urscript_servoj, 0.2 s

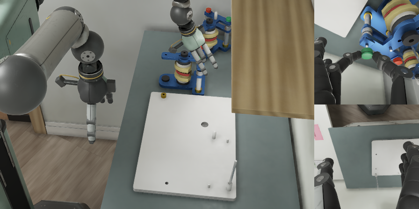R joints 131 37 -104 139 -72 30 103, 350 -133 379, 0 0 -100, 0 100 0, 126, tips 0 -75 145, 23 74 147, 0 74 147, -23 74 147. L joints 80 54 -85 89 -76 -26 62, 629 391 195, 33 19 -93, -49 87 0, 18, tips 0 20 145, 23 -78 145, 0 -16 146, -23 -78 145. Torso joints 895. Base. Camera 585 -939 1223, -6 72 -70, 100 9 0
servoj([2.2923, 0.6399, -1.8212, 2.4209, -1.2563, 0.5194, 1.7916]) # right
rq_move(0) # right
set_thumb([0.000, -0.075, 0.145]) # right
set_index([0.023, 0.074, 0.147]) # right
set_middle([0.000, 0.074, 0.147]) # right
set_ring([-0.023, 0.074, 0.147]) # right
servoj([1.3902, 0.9387, -1.4922, 1.5607, -1.3225, -0.4582, 1.0783]) # left
rq_move(219) # left
set_thumb([0.000, 0.020, 0.145]) # left
set_index([0.023, -0.078, 0.145]) # left
set_middle([0.000, -0.016, 0.146]) # left
set_ring([-0.023, -0.078, 0.145]) # left
set_torso([0.895])
set_base([0.000, 0.000, 0.0000])

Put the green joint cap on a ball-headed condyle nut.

servoj([1.3814, 0.9427, -1.4928, 1.5565, -1.3128, -0.4627, 1.0789]) # left
rq_move(249) # left
set_thumb([0.000, 0.008, 0.141]) # left
set_index([0.023, -0.079, 0.145]) # left
set_middle([0.000, -0.001, 0.140]) # left
set_base([0.000, 0.000, -0.0003])
